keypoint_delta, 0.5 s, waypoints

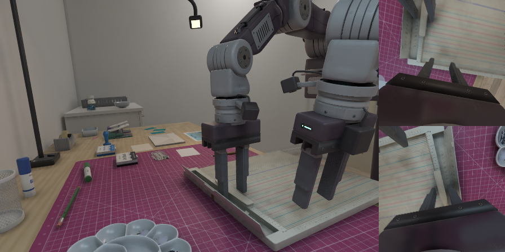R 79 216 429, 0 100 0, -90 0 -43, 36. L 201 191 342, -8 98 20, 93 0 38, 48. Camera 245, -1 18 98, 100 5 0

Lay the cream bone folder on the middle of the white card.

R500500500477500490521500510 L500500500
